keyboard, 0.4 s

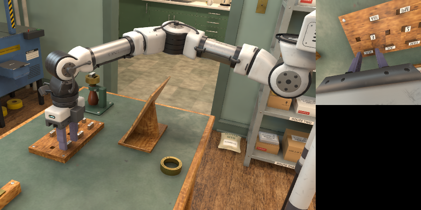R -218 457 654, 0 100 -1, 33 0 94, 39. Base. Camera 497, 3 44 90, 100 -8 0

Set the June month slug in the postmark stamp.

> f3 x39
